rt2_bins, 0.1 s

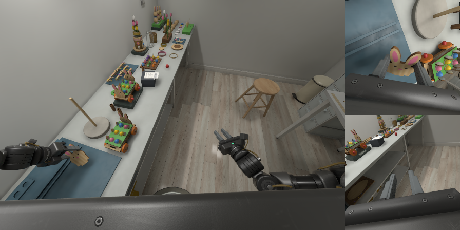R 441 -262 149, 91 25 -34, 27 -96 0, 30. L 369 500 113, 40 -16 -90, 51 -78 36, 56. Base. Camera 123 -3 751, 59 -2 -81, -3 -100 0

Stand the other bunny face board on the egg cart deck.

0 128 128 128 128 128 128 186 129 114 134 138 107 114 148 128 128 128
